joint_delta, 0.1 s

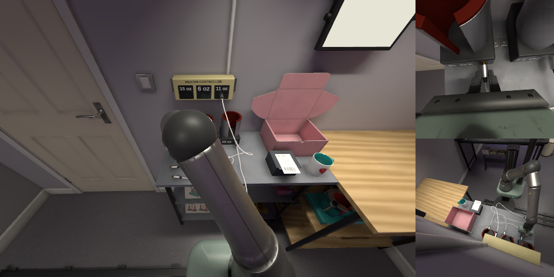R joints -50 35 -23 102 -11 21 43, 588 285 886, 50 0 -86, 0 -100 0, 16. Torso joints 453. Base. Head -1 43. Camera 14 149 1470, 73 -1 -68, -1 -100 0

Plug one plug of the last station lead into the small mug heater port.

R513509505483502499493484 B500500500 E499500
